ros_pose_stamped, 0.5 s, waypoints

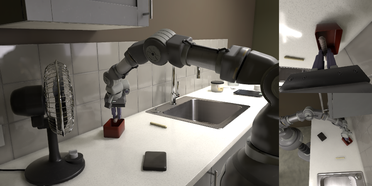R 740 -120 1004, 23 -30 -93, 82 57 3, 14. Camera -33 657 1365, 61 -76 -22, -78 -62 -2
pose: {position: {x: 0.7405, y: -0.1204, z: 1.0042}, orientation: {x: 0.459, y: 0.867, z: -0.078, w: 0.175}}
gripper: {position: 0.0143}

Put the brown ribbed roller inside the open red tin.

pose: {position: {x: 0.7576, y: -0.1105, z: 1.0027}, orientation: {x: 0.448, y: 0.873, z: -0.073, w: 0.179}}
gripper: {position: 0.0120}
